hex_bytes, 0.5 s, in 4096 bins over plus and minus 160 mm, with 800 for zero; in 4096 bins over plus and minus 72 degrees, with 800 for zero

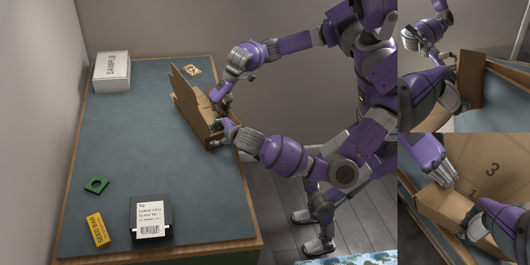R 99 873 1034, 20 98 5, -89 20 -42, 0, tips 14 35 123, 20 46 123, 3 47 122, -11 47 120. L 54 864 878, -68 70 23, -18 14 -97, 26, tips 13 -28 123, 18 -73 125, 4 -64 123, -12 -67 121. Base. Camera 1796, 0 69 72, 100 0 0

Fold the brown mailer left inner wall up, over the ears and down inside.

800800800800800800FFB80080080080080080080080080080080080077784380588567D788B287EC8E18347F67778197FF8097EE8007DD800800800800
